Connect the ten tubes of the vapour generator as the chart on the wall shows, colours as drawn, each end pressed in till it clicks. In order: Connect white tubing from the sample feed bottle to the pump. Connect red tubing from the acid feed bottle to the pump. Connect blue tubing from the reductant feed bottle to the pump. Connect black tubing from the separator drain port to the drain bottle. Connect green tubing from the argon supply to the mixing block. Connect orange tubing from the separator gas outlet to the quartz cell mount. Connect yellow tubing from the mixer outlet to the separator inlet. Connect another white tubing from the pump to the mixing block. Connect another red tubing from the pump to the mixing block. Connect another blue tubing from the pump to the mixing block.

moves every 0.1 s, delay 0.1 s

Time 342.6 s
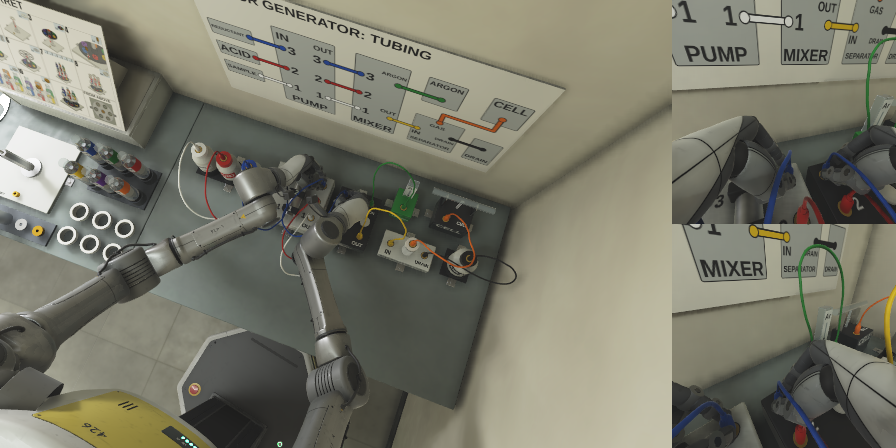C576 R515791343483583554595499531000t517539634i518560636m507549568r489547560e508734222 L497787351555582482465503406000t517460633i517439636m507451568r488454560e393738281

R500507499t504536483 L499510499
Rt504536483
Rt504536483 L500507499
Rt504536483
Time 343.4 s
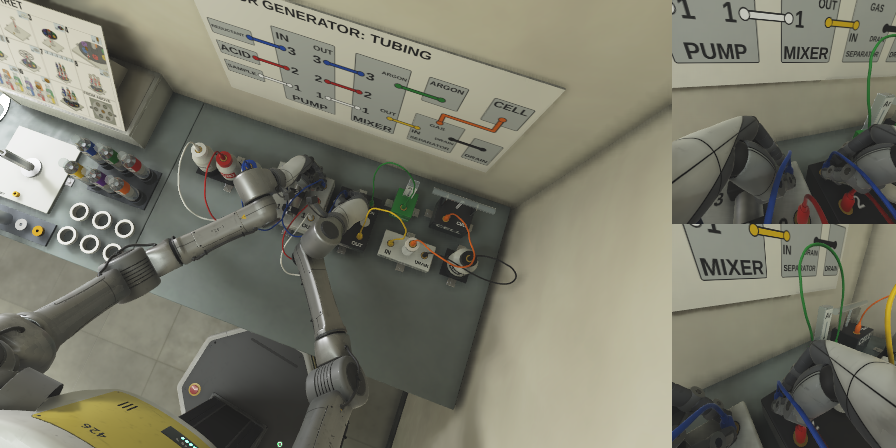C576 R515791343483582554595499531000t517539634i518560636m507549568r489547560e508734223 L497788351555582482465503406000t517460633i517439636m507451568r488454560e393738281

Rt504536483
Rt504536483
Rt504536483
Rt504536483
Rt504536483 L500506499
R500503499t504536483 L499503499
R499500499t504536483 L499501500
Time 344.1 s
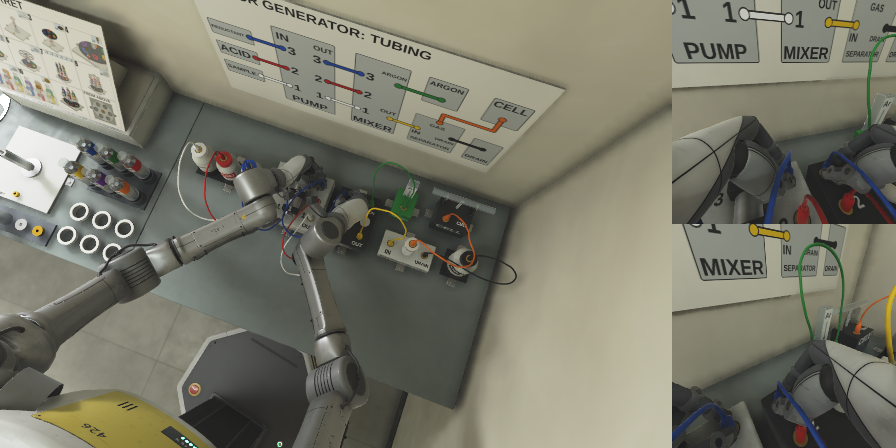C576 R515791343483583554595499531000t517539634i518560636m507549568r489547560e508734222 L497788351555582482465503406000t517460633i517439636m507451568r488454560e393738281

R499500499t504536483
Rt504535484i507464481 L499501499t505477490i504524489
Rt502524490i504476488m500500502r500498503 Lt502493498i501507498
Rt500505497i501497496m500499507r500497507 Lt500501500i499500500
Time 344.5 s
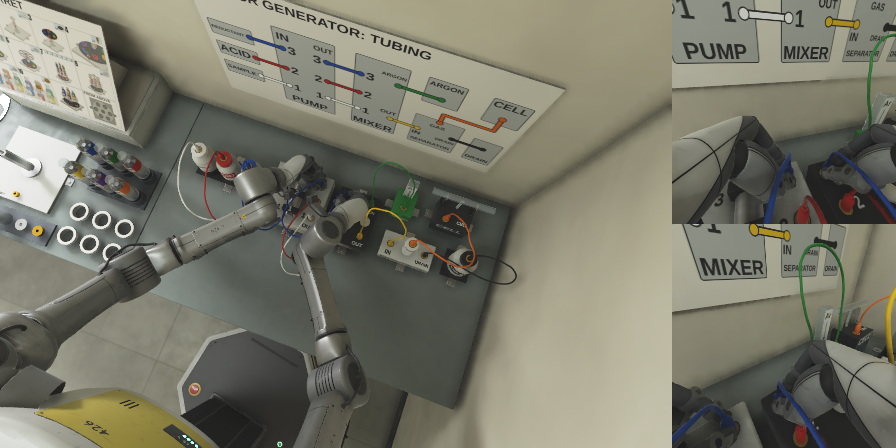C576 R515791343483583554595499530000t517539634i518560636m507549568r489547560e508735222 L497788351554582482465502406000t517461634i519439636m507451568r488454560e393738280

Rt499492500i499510499r500495508 Li499499500
Rt499490500i498512499m500499509r500498507
Rt498489500i497511500r500500505 Lt500500499i500499500
Rt499492500i499505500m500499504 Lt499502499i499497499
